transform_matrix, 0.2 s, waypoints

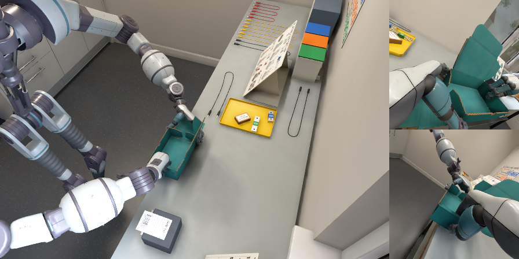R 600 1 821, 5 20 -98, 0 98 20, 0, tips 22 45 152, 25 70 153, 9 55 82. L 595 200 809, 1 -91 -41, -100 -1 0, 119, tips 21 17 148, 29 -142 143, 6 -141 149. Base. Camera 960 -498 1878, -24 57 -79, 93 37 -1
right matrix: -0.999 0.003 0.053 0.600 0.013 0.980 0.198 0.001 -0.052 0.199 -0.979 0.821; gripper: 0.000; thumb: 0.022 0.045 0.152; index: 0.025 0.070 0.153; middle: 0.009 0.055 0.082
left matrix: 0.000 -1.000 0.011 0.595 -0.413 -0.010 -0.911 0.200 0.911 -0.004 -0.413 0.809; gripper: 0.119; thumb: 0.021 0.017 0.148; index: 0.029 -0.142 0.143; middle: 0.006 -0.141 0.149
base: 0.000 0.000 0.000

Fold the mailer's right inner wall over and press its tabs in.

right matrix: -0.999 0.002 0.054 0.600 0.013 0.976 0.216 0.002 -0.052 0.217 -0.975 0.821; thumb: 0.024 0.063 0.146; index: 0.027 0.057 0.148; middle: 0.009 0.055 0.081
left matrix: -0.010 -1.000 0.002 0.595 -0.407 0.002 -0.913 0.199 0.913 -0.010 -0.407 0.809; thumb: 0.021 0.014 0.149; index: 0.030 -0.140 0.144
base: 0.000 -0.001 0.001
